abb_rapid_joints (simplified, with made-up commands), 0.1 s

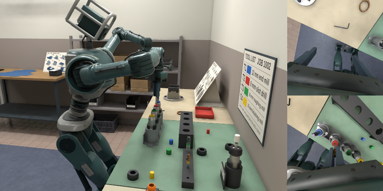R joints 106 37 -92 115 -75 92 40, 382 -110 196, 0 0 -100, 62 -79 0, 7. L joints -27 127 42 126 122 -79 54, 341 239 231, 0 0 -100, 0 -100 0, 110. Torso joints 393. Base. Camera 286 -1251 512, 2 96 -27, 100 -3 0
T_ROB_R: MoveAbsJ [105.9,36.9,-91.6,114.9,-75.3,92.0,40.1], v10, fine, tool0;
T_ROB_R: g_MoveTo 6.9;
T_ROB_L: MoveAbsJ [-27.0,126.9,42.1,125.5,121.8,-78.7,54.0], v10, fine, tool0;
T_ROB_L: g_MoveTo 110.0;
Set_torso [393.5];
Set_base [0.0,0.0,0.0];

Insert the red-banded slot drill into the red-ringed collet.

T_ROB_R: MoveAbsJ [105.4,37.0,-91.9,115.2,-75.9,91.6,40.2], v30, fine, tool0;
T_ROB_R: g_MoveTo 0.0;
Set_base [-0.2,-0.1,0.0];
